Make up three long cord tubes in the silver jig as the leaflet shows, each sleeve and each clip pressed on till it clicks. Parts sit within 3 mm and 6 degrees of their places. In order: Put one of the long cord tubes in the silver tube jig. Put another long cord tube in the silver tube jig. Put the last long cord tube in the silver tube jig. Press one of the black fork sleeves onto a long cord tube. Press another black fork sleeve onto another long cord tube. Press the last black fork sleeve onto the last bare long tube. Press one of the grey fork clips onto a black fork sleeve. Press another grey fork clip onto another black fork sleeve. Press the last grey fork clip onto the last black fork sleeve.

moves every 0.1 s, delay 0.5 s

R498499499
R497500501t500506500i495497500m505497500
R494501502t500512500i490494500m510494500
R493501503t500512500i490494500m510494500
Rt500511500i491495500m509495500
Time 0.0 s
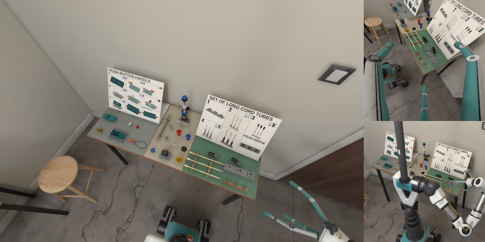C558 R601692270453559565588530536175t500404700i583548700m417548700e607710164

R496500501t500511500i490495500m510495500
Rt500511500i491495500m509495500
Rt500511500i491495500m509495500
Rt500511500i491494500m509494500
Rt500511500i491494500m509494500
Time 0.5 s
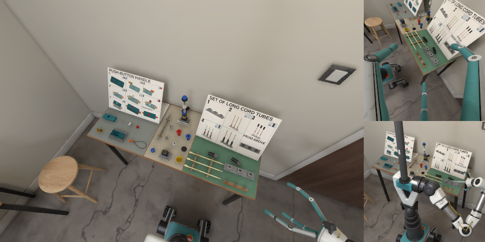C558 R600692270453559565588530536156t500416700i573542700m427542700e606710164

Rt500511500i490494500m510494500
Rt500511500i490495500m510495500
R498498499t500511500i490495500m510495500
Rt500512500i490494500m510494500
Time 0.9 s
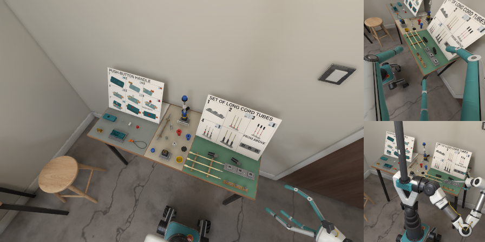C558 R599693271453559565588530536128t500430700i561536700m439536700e606710164

Rt500512500i490494500m510494500
R498498499t500512500i490494500m510494500
Rt500512500i489494500m511494500
Rt500513500i489494500m511494500
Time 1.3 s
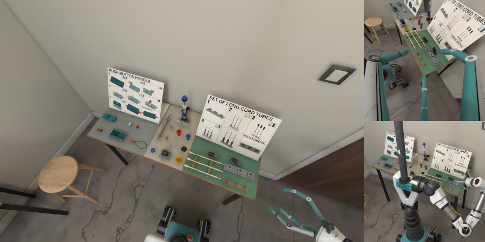C558 R599693271453559565588530536095t500447700i547527700m453527700e606710164

Rt500513500i489494500m511494500
Rt500513500i489494500m511493500
Rt500506500i489493500m511493500 B500504498
Rt500504500i495497500m505497500 B499511495
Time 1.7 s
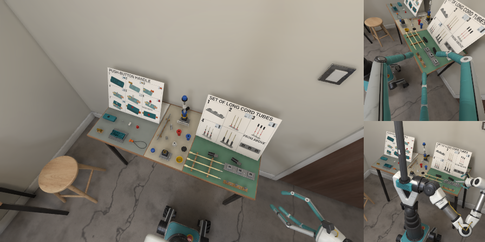C558 R599692271453559565588530536068t500462700i536521700m464521700e606710164

Rt500502499i498499499m502499499 B499520492
Rt500508498i493496497m507496497 B499529488
Rt500501500i498499500m502499500 B499537484
B498544482
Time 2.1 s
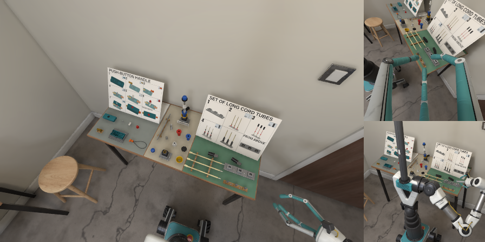C558 R599692271453559565588530536035t500479700i522513700m478513700e606710164

B498550479
B498556476
B498560474
B498564473
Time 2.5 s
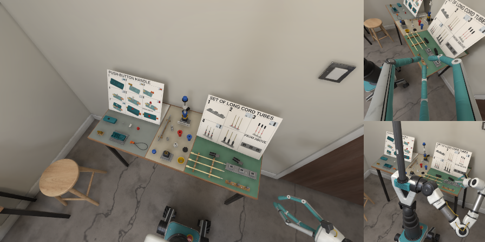C557 R596693271453559565588530536015t500487698i512507698m488507698e601710165

B498567472
B498569471
B498569470
B499568471
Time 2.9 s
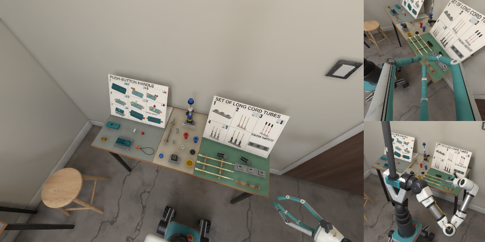C557 R596692271453559565588530536019t500484700i514508700m486508700e600710164

B499566472
B498564473
B498560474
B498555476
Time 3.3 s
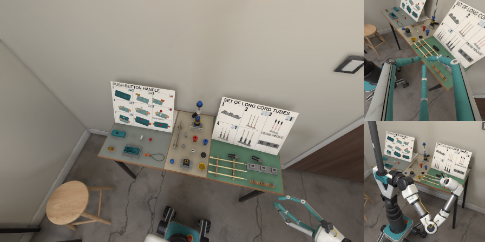C557 R597692271453559565588530536019t500484700i514508700m486508700e605710164

B498549479
B498543482
B499535485
B499527489
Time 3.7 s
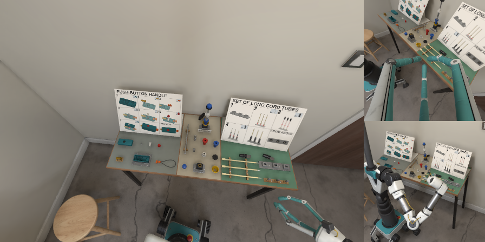C558 R599692271453559565588530536019t500484700i514508700m486508700e603710164

B499519492
B500510495
hold
hold
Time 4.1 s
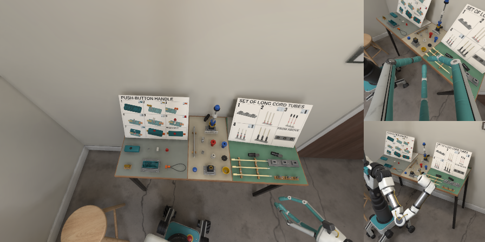C558 R600692270453559565588530536019t500484700i514508700m486508700e608710163

hold
hold
hold
hold
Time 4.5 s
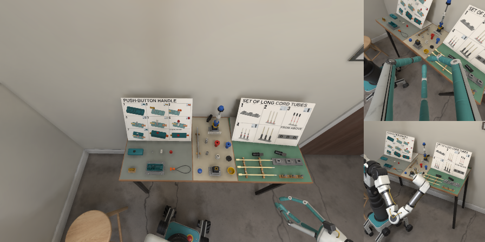C558 R601692270453559565588530536019t500484700i514508700m486508700e609710163

hold
hold
hold
hold
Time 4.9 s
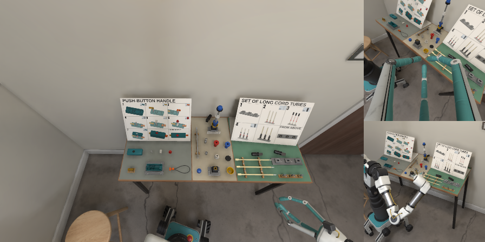C558 R599693270453559565588530536019t500484700i514508700m486508700e606710164

hold
R497498501500500502500
R496497502500500504500
R494496505499501507500
R492496507498501509500
R490495509498501512500e502503506
R488494511497501515500e502505508
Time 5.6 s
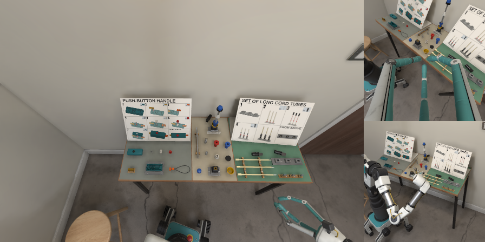C558 R599692271453559565588530536019t500484700i514508700m486508700e606710164

R486492512496502519500e503505511
R485491514495502521500e503505510
R484489516493502524500e505504511
R483488518492502527500e505504512
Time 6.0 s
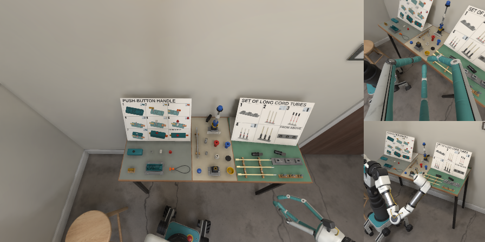C558 R597691272450557565586536535019t500484700i514508700m486508700e607710164

R483487519490502530500e505504514
R483486521487502532500e505506515
R484485522485501535500e506504516
R485485524482501537500e507504517
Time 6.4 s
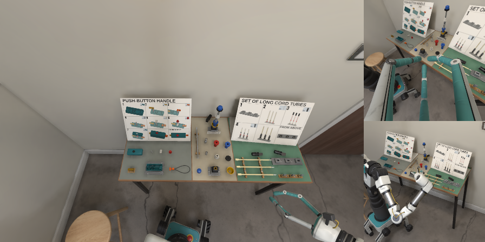C558 R592689276440548563577556531019t500484700i514508700m486508700e609711168

R487485526479501539500e507504517
R489486528476500541500e507504518
R491487530473499542500e507503519
R494489533469498544500e507502520
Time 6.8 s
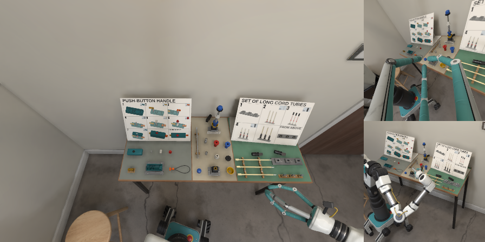C558 R587685282429535561558578523019t500484700i514508700m486508700e610712172

R496491535466498545500e507501520
R499496539462497546500e507501520
R502501542459496546500e508500520
R505507546455495547500e508499521
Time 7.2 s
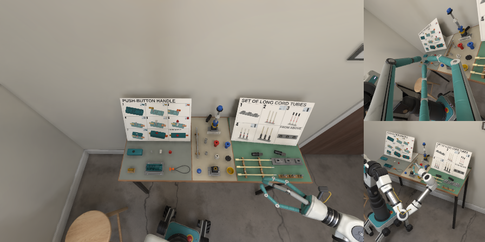C558 R582678289418516555521598503019t500484700i514508700m486508700e613712177

R507515549452494548500e508498520
R509523551450494549500e508497519
R511533552447494549500e508496518
R513543553445494549500e508495518
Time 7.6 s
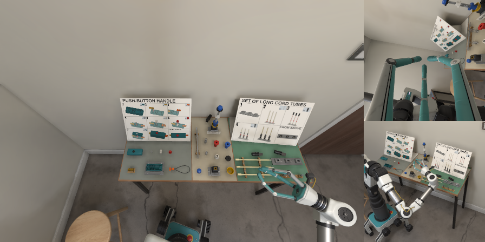C558 R581674300414493551473591467019t500484700i514508700m486508700e616712184

R516554553443494549500e509493518
R517565551442496550500e509491517
R520577547440497550500e509490516
R522588541439500551500e509489514
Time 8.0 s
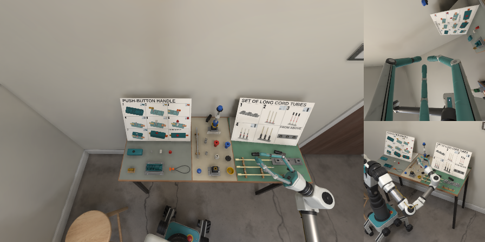C558 R583677316419475553441539429019t500484700i514508700m486508700e619712191

R525599534438502551500e510488513
R528607524438506551500e510487512
R537600519440511550500e513481512
R549565520448518546500e518469509
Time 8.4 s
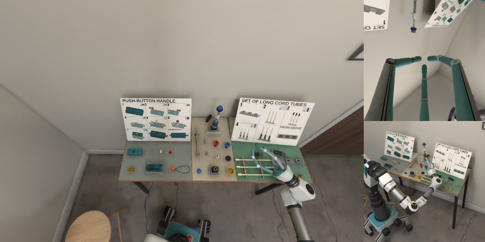C558 R589692333430470565448459425019t500484700i514508700m486508700e622710197

R556526522456522540500e522457506
R559512520461525535500t500488502e521454504
R555506513466524533500t500485503e518454501
R545506500467523531500t500488502e515455496
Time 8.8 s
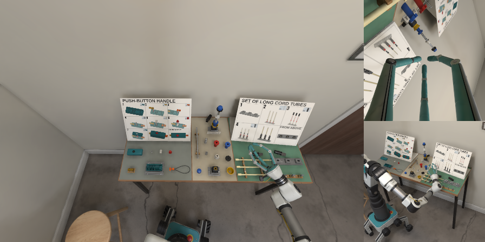C558 R598724347444484581490404475019t500484700i514508700m486508700e625707202

R532508492469519523500t500493501e513459498
R509505494472510508500t500499500e509469503
R489503500475499492500t500504499e506480512
R473502504478488481500t500505499
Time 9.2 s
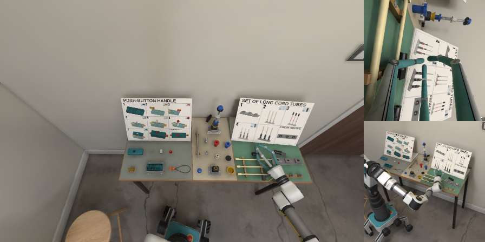C557 R618739356467514593543414528018t500486699i514508700m486508700e634690205

R464499504480479477500t500503500
R458493499481473476500
R454489492481468477500
R452485484482465479500e502488528
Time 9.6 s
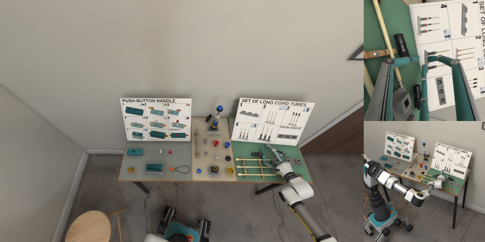C558 R629744354480540590566438542022t500479700i514508700m486508700e636680204

R453481477483462481500t500499500e502485527
R458480469482466487500e502482525
R470486461476482500500e502480519
R486494459470504513500e502480511
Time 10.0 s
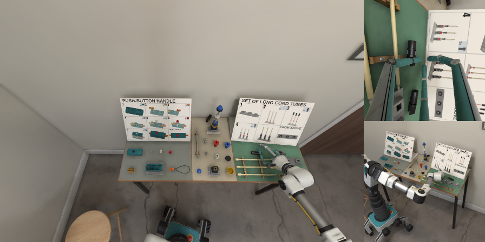C558 R620745355477560576544437564018t500485699i514508700m486508700e637677210

R499500460467523520500e502482505
R505503464467533522500e502484499
R507502468467536522500e501488498
R506500470469536521500e501488497
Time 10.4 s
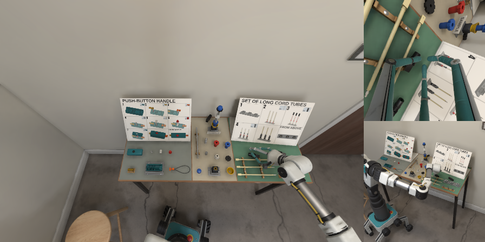C558 R605742347467579552502446584019t500484700i514508700m486508700e638673218

R504498472470535519500e501489497
R503496474471533518500e501490497
R502494477473530517500e501491497
R502492479474528515500e501491498
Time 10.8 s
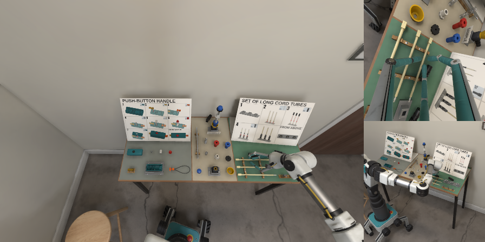C558 R602742331457586528526482595020t500484699i514508700m486508700e639665219

R501491481476526514500e500493497
R501490483478524513500e500494497
R500490485479521512500e500495498
R500491486481519511500e500495498
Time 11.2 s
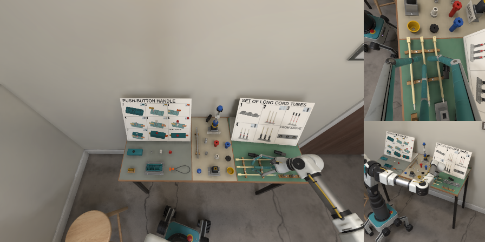C558 R603742323448583520557516581020t500484699i514508700m486508700e639663218

R499491489483517510500e500496498
R500490490485515509500e500496497
R499491491487513507500e500497498
R499492493489510506500e500498499
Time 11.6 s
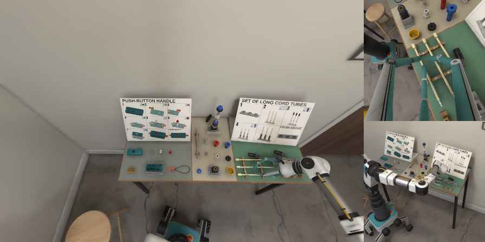C558 R603740316440579514572546552020t500484699i514508700m486508700e639660217

R499494494491508505500e500498499
R499495495493506504500
R499495497495505503500
hold
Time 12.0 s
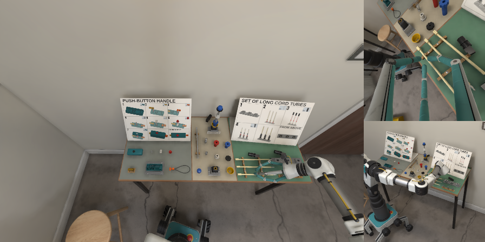C558 R603737313434574512574562527020t500484699i514508700m486508700e639659216

hold
hold
hold
R496507502
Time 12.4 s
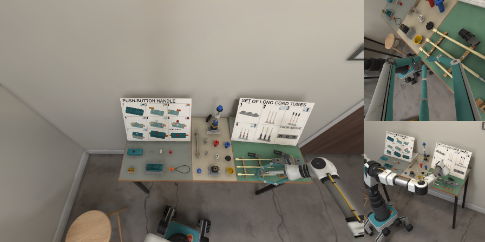C558 R603735311430571511571569511020t500484699i514508700m486508700e639658215

R493514504500499500500
R491521506
R490524507
R490524507501499499500
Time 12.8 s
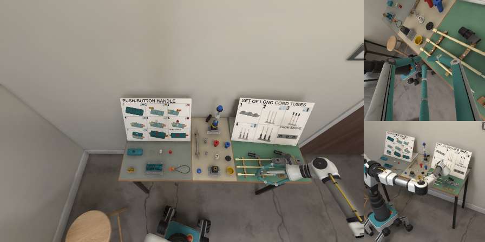C558 R603734310429570511571570508020t500484699i514508700m486508700e639658215

R491523506
R492518505
R493515503
R493511502
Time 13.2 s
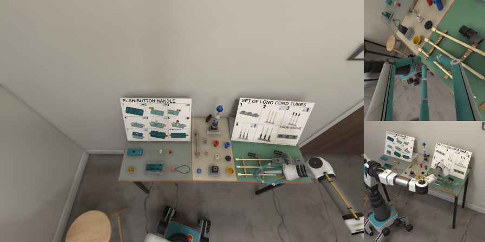C558 R601739312429570510571570509020t500484699i514508700m486508700e639659217

R494510500500500500500
hold
R497503500
hold
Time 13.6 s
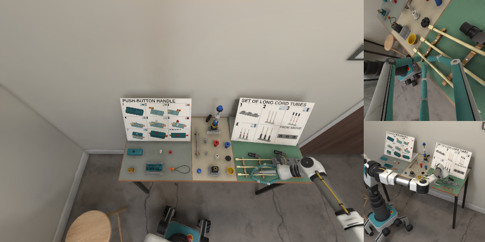C558 R598747314430570510571570510020t500484699i514508700m486508700e638661221

Rt500503500i498498500m503499500
Rt500505500i496497500m504497500
Rt500505500i496497500m504497500
Rt500500499i495498500m504498500
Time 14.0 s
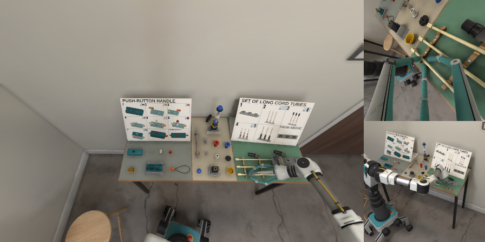C558 R597750314429570510571570510020t500484699i514508700m486508700e638662222

Rt500504498i496498498m504498498
Ri496498498m504498498
R499498499t500505499
R499494499e500496501
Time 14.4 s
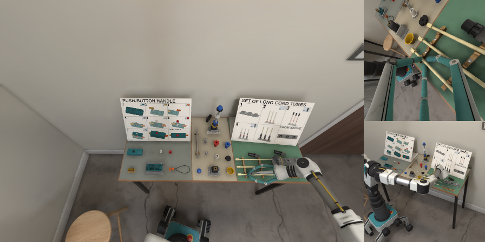C558 R597750314429570510571570510012t500487700i511506700m490506700e638662222

R499490499t500503500
R499485499i496498499m503498499
R498482499
R499475499m504499499
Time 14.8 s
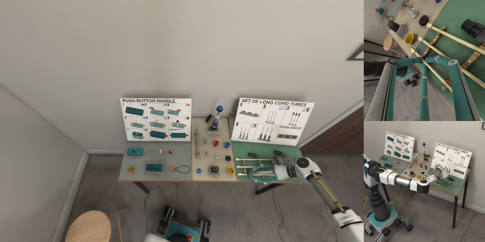C558 R597750314429570510571570510007t500488699i508505699m492505699e638662222

R499470499
R499468499i496498498
R498470499t500502499
R498478500m504500498
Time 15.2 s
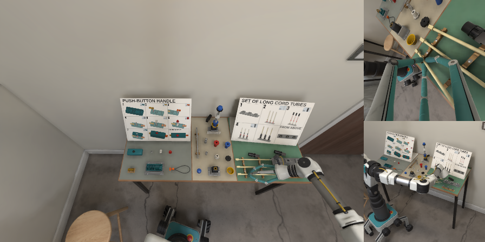C558 R597746314429570510571570510006t500490699i508505699m492504698e639660221

Rm505500498
hold
R499497499i495498499
Rm504499499
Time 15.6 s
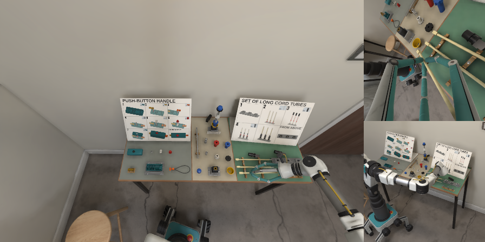C558 R597737314430570511571570510005t500490699i508504698m493504699e639658219

hold
R501498500i494499498m505498499
R509497502500500496500
R519494506499501491500t500502499
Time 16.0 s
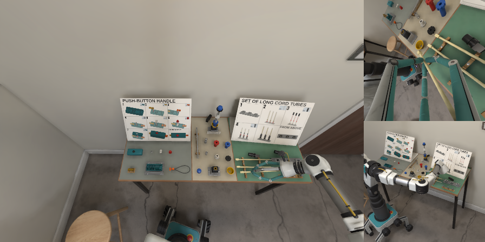C558 R597734314429570510571570510005t500491698i508505699m493505698e639658218

R533491510499501485500
R544488514498502480500i496498498e499488512
R552486516498502477500i496497498e499487515
R555486516497502475500e498486517
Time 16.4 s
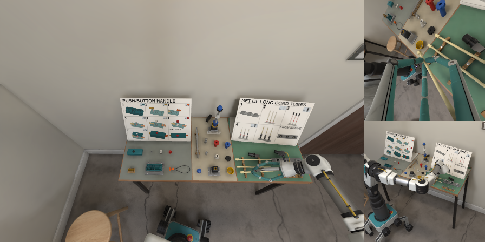C558 R598734314430571510571569510005t500491698i507505699m493505699e639658218

R556485517497502474500e497487517
R555485517498502474500i497497499e497489520
R554485517498502474500e496488519
R554487516498502474500
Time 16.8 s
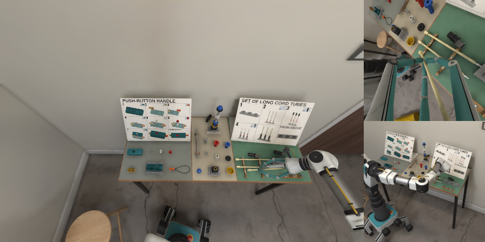C558 R612732318444582510583555507004t500491698i506506698m494505699e639654221

R553487516497502474500
R552489515497502474500
R551490515498502474500
R550491515498502473500
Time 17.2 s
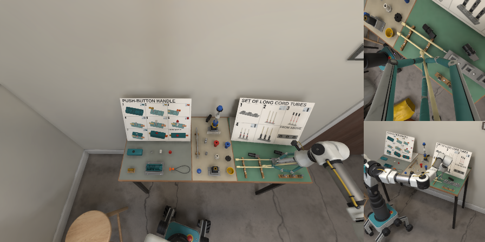C558 R629729323466594509594534505004t500490698i506505698m494505699e638651225

R549492514498503474500
R547494513498502474500e494496521
R541497511498502478500
R532500509499501481500
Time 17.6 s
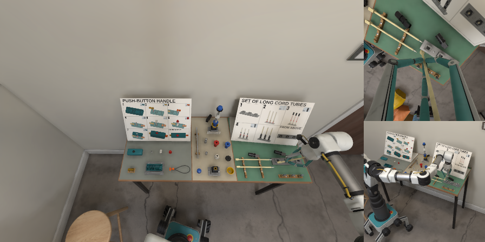C558 R648727328493600506600507502004t500490698i506505698m494505699e637648232

R521506505
R511511502500501492500
R504511500
R500506500500500498500
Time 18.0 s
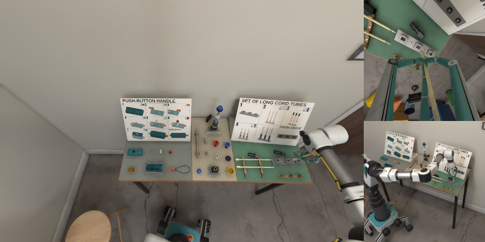C558 R668725332523597503597477499004t500490698i506505698m494505699e634646239

hold
hold
hold
R500499500499500503500
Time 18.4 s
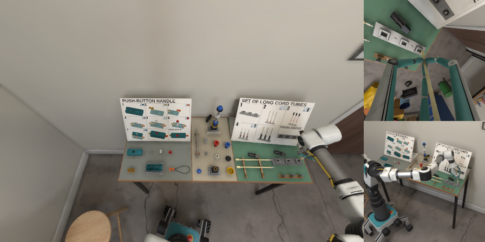C558 R674727334533594502594467499004t500490698i506505698m494505699e634647241

R501499500497500505500
R502500501495499509500
R503500501494499510500
R503500501494499511500
R502500501495500509500
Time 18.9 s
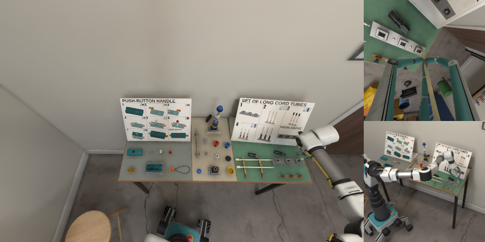C558 R674728334534594502594466499004t500490698i506505698m494505699e634648242

R500501500497500506500
R499502499
R498503498i498497499m503497498
R498503499
